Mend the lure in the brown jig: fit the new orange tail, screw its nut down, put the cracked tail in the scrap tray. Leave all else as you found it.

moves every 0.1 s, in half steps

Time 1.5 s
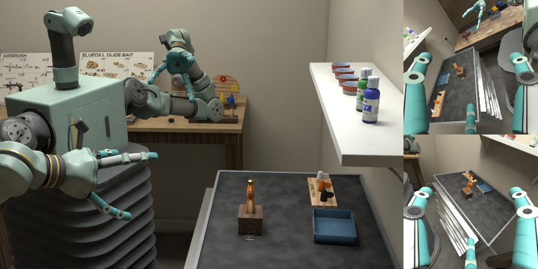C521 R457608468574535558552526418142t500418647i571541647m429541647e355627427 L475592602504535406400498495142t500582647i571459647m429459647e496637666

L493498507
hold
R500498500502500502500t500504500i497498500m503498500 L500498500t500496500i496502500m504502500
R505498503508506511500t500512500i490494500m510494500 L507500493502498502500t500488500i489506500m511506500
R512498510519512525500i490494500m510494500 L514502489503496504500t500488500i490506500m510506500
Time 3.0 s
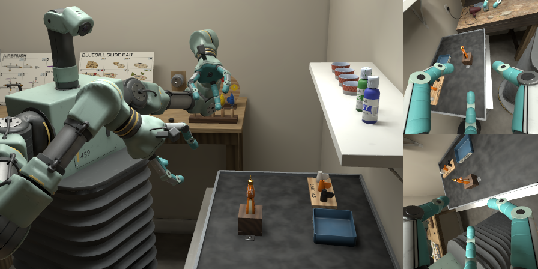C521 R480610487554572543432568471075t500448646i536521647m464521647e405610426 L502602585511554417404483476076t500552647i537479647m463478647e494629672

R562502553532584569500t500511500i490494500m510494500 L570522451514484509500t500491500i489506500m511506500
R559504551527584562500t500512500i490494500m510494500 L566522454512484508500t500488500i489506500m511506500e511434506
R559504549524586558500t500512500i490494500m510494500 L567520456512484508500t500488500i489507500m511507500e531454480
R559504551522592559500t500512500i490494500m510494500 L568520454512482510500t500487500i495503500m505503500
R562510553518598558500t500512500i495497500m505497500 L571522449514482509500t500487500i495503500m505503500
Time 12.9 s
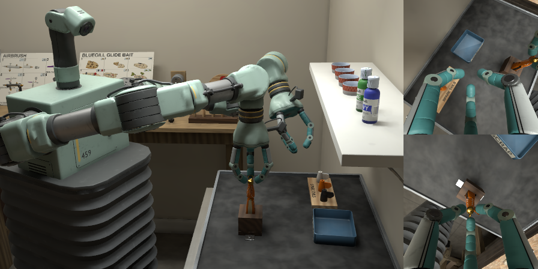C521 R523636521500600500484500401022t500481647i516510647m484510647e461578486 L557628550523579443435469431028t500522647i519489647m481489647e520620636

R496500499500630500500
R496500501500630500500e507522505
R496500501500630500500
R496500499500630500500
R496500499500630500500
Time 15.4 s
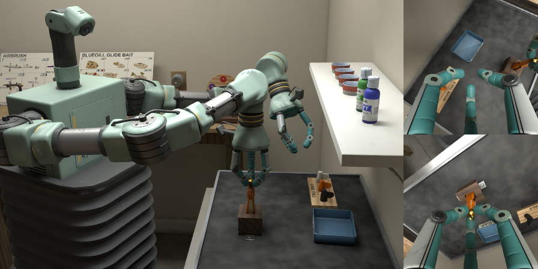C521 R523638521500600500588500547011t500488647i512507647m488507647e464594484 L557628550523579443435469431028t500522647i519489647m481489647e520620636

R496498499500364500500t500503498i494497497m505497497
R496498499500362500500t500507495i490493493m510495493
R496496499500362500500t500509495i487491492m514493492
R496496499500364500500i488492493m513494493
R496496499500364500500
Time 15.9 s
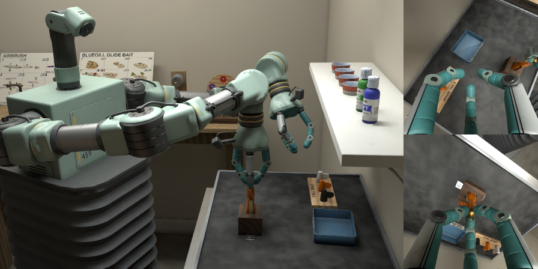C521 R523638521500600500505500600008t500488646i511507646m489505646e463590484 L557628550523579443435469431028t500522647i519489647m481489647e520620636

R496496499500364500500m512495494
R496496499500364500500
R496496499500364500500
R496496499500364500500e502492508
R496496499500362500500
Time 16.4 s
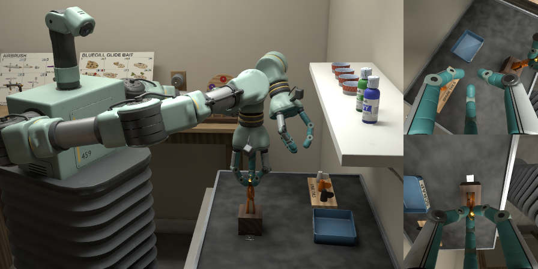C521 R523638521499600500417500555008t500489646i511507646m489505646e463585484 L557628550523579443435469431028t500522647i519489647m481489647e520620636

R496496499500362500500
R496496499500362500500
R496496501502364500500i489492493m512496494
R496496501502364500500
R496496499502364500500
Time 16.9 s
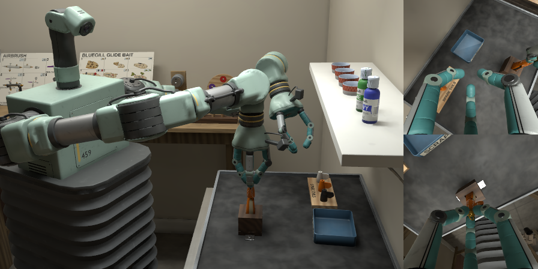C521 R523638521499600500410500456008t500489646i512506646m490506646e462582485 L557628550523579443435469431028t500522647i519489647m481489647e520620636

R496496499500362500500
R496496499500362500500
R496496499500364500500
R496496499500364500500e502500508
R496496499500364498500
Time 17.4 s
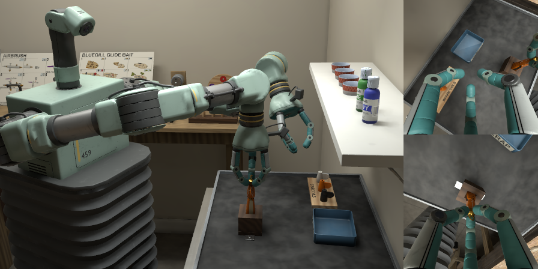C521 R523638521499600500492500400008t500489646i512506646m490506646e462579486 L557628550523579443435469431028t500522647i519489647m481489647e520620636

R496496501502362500500
R496496499502362500500
R496496499500364500500
R496496499500364500500
R496496501500372500500
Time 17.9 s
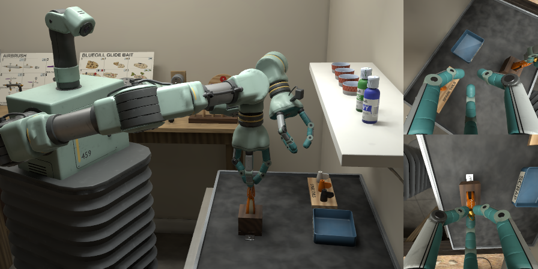C521 R523638521500600500582500443008t500489646i512506646m490506646e461578486 L557628550523579443435469431028t500522647i519489647m481489647e520620636

R496496501500408500500
hold
hold
Ri487492492
hold
Rt500506497i490494494m509496495
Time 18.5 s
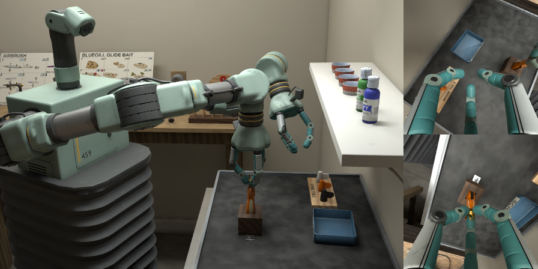C521 R523638521500600500598500480008t500489646i512506646m490506646e461577486 L557628550523579443435469431028t500522647i519489647m481489647e520620636

R496496499500504500500t500502499i497498498m503499498
R496496499500514500500t500499500i501500500m499500500
R496498499500552500500t500498500i502501500m498501500
R494498499500592500500t500497500i502502500m497502500
R494498499500624500500t500496500i503502500m497502500e506516501
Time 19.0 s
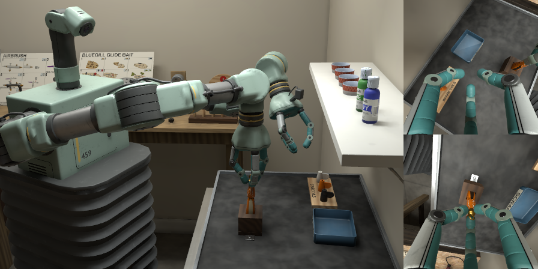C521 R523638521500600500589500455013t500486646i514507647m488507646e461577486 L557628550523579443435469431028t500522647i519489647m481489647e520620636

R496498499500634498500m497502500
R496498499500636498500i501501500m497502500
R496498501500636500500t500498500m498501500
R496498499500636500500
R496498501500636500500
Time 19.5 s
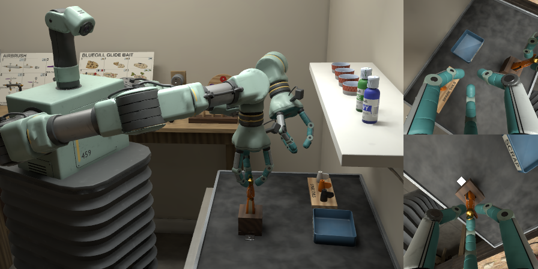C521 R523638521500600500508500400020t500482646i516509647m484509646e462579485 L557628550523579443435469431028t500522647i519489647m481489647e519620636

R496498499500636498500
R496496499500636498500
R496498499500636500500e504522501
R494498499500636500500
R496498499500636500500
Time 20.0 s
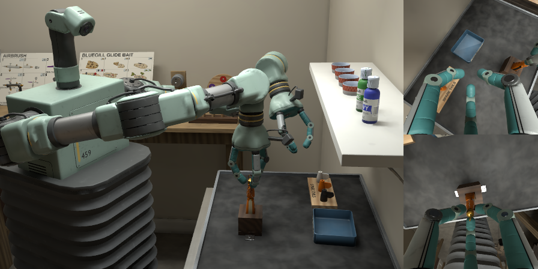C521 R523638521500600500419500442021t500482646i516509647m484509646e462582485 L557628550523579443435469431028t500522647i519489647m481489647e520620636

R496496499500636500500
R496498501500636500500
R494498501500636500500
R496498499500636500500
R496498499500636498500
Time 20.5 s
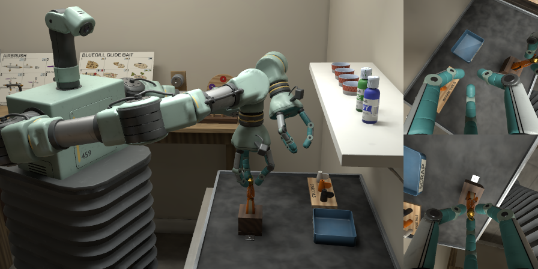C521 R523638521499600500408499540021t500482646i516509647m484509646e463584484 L557628550523579443435469431028t500522647i519489647m481489647e520620636

R496498499500636500500e507526503
R496498499500636500500
R496498499500636500500
R496498501500636500500
R496498501500636500500
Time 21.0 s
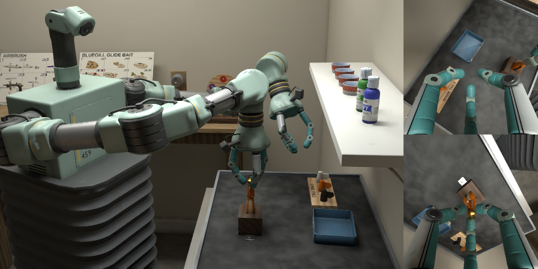C521 R523638521500600500477500597021t500482646i516509647m484509646e463589483 L557628550523579443435469431028t500522647i519489647m481489647e520620636

R496496501500636500500
R496496499500636500500
R496498499500636500500
R496498499500636500500e508528511
R496498499500628500500t500504500i496498500m503498500
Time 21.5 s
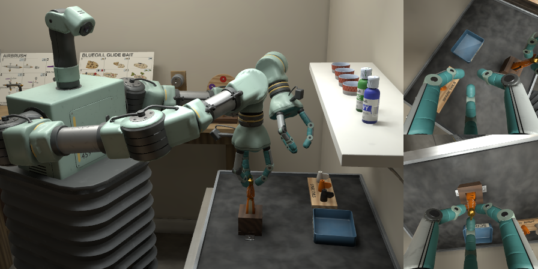C521 R523638521500600500579500561021t500482646i516509647m484509646e464593484 L557628550523579443435469431028t500522647i519489647m481489647e520620636

R496498501500588500500i495498500m504498500
R496498499500534500500t500504500i495498500m504498500
R494498499500462500500t500504500i495497500m504498500
R496498499500408500500t500504500i495497500m504498500
R496496499500374500500t500501500i498499499m501499499
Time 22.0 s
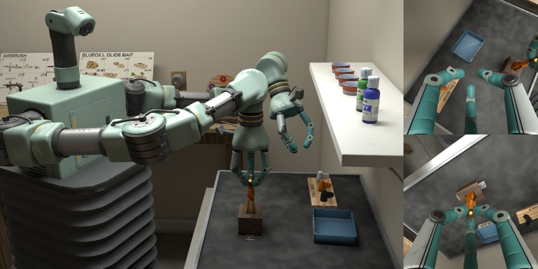C521 R523638521500600500587500549011t500487647i511507648m488507647e464594484 L557628550523579443435469431028t500522647i519489647m481489647e520620636

R496496499500364500500t500503498i494496496m506497497
R496498499500362500500t500507496i490493493m511495494
R496498499500364500500t500509495i488491492m513494493
R496496499502364500500
R496496499502364500500
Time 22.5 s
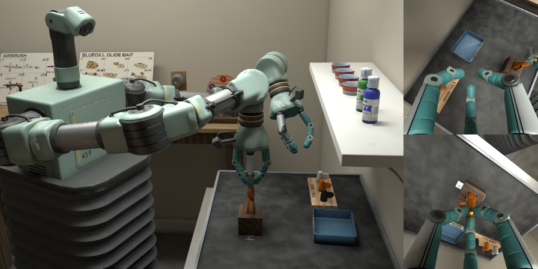C521 R523638521500600500503500600009t500487646i510506646m489505646e463588484 L557628550523579443435469431028t500522647i519489647m481489647e520620636

R496496499502362500500e499490506
R496496499500362498500
R496496501500364498500
R496496501500364498500
R496496499500364500500
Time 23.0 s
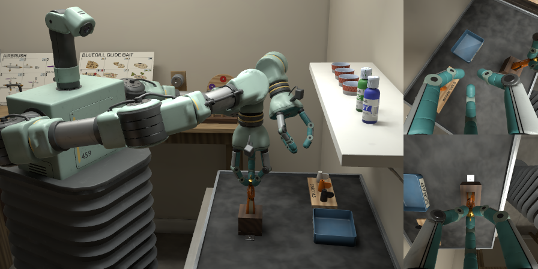C521 R523638521500600500415500553008t500487646i510506646m489505646e463585484 L557628550523579443435469431028t500522647i519489647m481489647e520620636

R496496499500362500500
R496496499500364500500
R496496499500364500500
R496496501500364500500
R496496501500362500500i490491493m512496494e502496510
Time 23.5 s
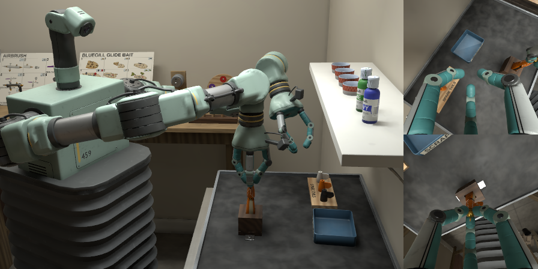C521 R523638521499600500411499454008t500487646i510506646m489505646e462581485 L557628550523579443435469431028t500522647i519489647m481489647e520620636

R496496501500362500500
R496496499500362500500
R496496499500364500500
R496496499502364500500
R496496499502364500500
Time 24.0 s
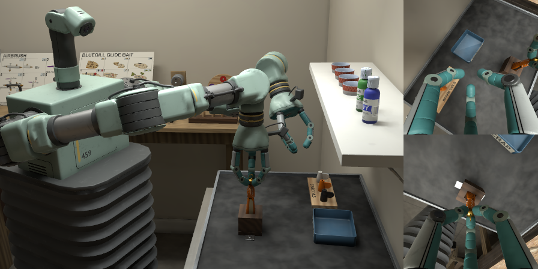C521 R523638521500600499495499400008t500487646i510506647m490506646e462579486 L557628550523579443435469431028t500522647i519489647m481489647e520620636

R494496499502362500500
R494496499500362500500
R496496499500362500500
R496496501500364500500
R496496499500372500500
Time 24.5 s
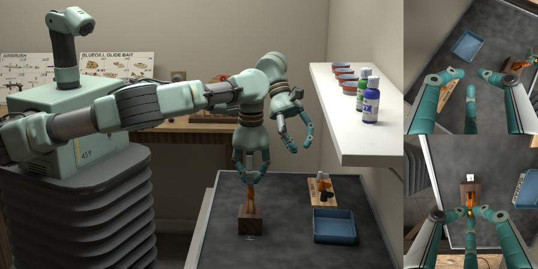C521 R523638521500600500578500437008t500487646i510506646m490506646e461577486 L557628550523579443435469431028t500522647i519489647m481489647e520620636

R496496499500410500500
R496496499500454500500
hold
hold
hold
